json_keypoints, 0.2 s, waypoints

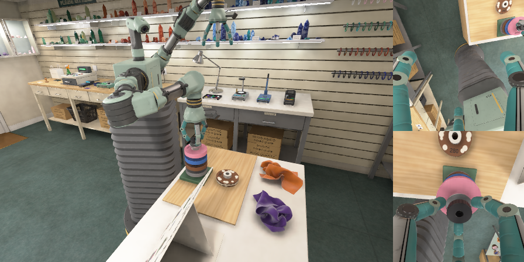R 360 -385 201, 0 -1 -100, -70 -72 1, 49, tips 0 -32 147, 28 16 146, -28 16 147. L 453 -31 557, 0 0 -100, 0 -100 0, 142, tips 0 82 147, 71 -41 147, -71 -41 147. Base. Camera 439 -1125 604, -9 89 -44, 100 8 -3
{"right": {"points": [360.7, -384.2, 320.7, 384.4, -360.1, 200.5, 336.3, -409.7, 200.9], "thumb": [0.0, -32.4, 146.9], "index": [28.5, 16.1, 146.3], "middle": [-28.2, 16.3, 146.6]}, "left": {"points": [452.9, -31.0, 677.0, 452.6, -111.8, 556.8, 452.7, 50.3, 557.2], "thumb": [0.0, 82.0, 146.6], "index": [71.1, -41.0, 146.5], "middle": [-71.1, -41.0, 146.5]}, "base": [0.0, 0.0, 0.000]}

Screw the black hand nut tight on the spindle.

{"right": {"points": [360.0, -385.6, 321.0, 365.8, -351.3, 201.1, 354.3, -419.1, 200.9], "thumb": [0.0, -31.7, 146.9], "index": [27.8, 16.3, 146.2], "middle": [-27.5, 15.7, 146.5]}, "left": {"points": [452.4, -31.1, 677.3, 452.4, -112.1, 557.3, 452.3, 50.0, 557.4]}}
